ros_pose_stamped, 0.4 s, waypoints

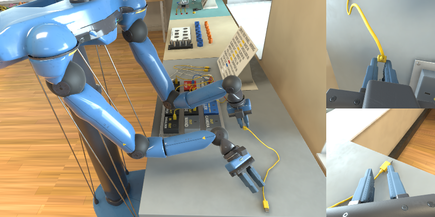R 677 -85 52, 75 -44 -50, -50 -86 0, 28. L 588 192 98, 31 11 -95, -94 -15 -32, 15. Base. Camera 626 -648 807, -37 71 -60, 91 40 -9
right_pose: {position: {x: 0.6771, y: -0.0852, z: 0.0523}, orientation: {x: 0.837, y: -0.225, z: 0.482, w: 0.131}}
right_gripper: {position: 0.0284}
left_pose: {position: {x: 0.5878, y: 0.1922, z: 0.0983}, orientation: {x: -0.754, y: 0.636, z: -0.082, w: 0.144}}
left_gripper: {position: 0.0147}
base: {forward: 0.0000, left: 0.0000, turn_left: 0.000}

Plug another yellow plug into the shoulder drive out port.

right_pose: {position: {x: 0.6820, y: -0.0741, z: 0.0505}, orientation: {x: 0.799, y: -0.393, z: 0.409, w: 0.199}}
left_pose: {position: {x: 0.5878, y: 0.1921, z: 0.0978}, orientation: {x: -0.754, y: 0.636, z: -0.082, w: 0.143}}
left_gripper: {position: 0.0000}
base: {forward: -0.0001, left: 0.0000, turn_left: 0.000}
